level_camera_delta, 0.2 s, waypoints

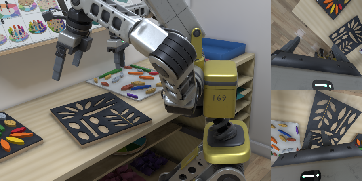R -96 426 1318, 0 100 0, -44 -1 -90, 30. L -218 282 874, -39 91 12, 28 0 96, 110. Base. Camera 668, -3 38 92, 100 7 0

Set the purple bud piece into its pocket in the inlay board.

R506531535501506500500 L501500499500500500500 B501500500
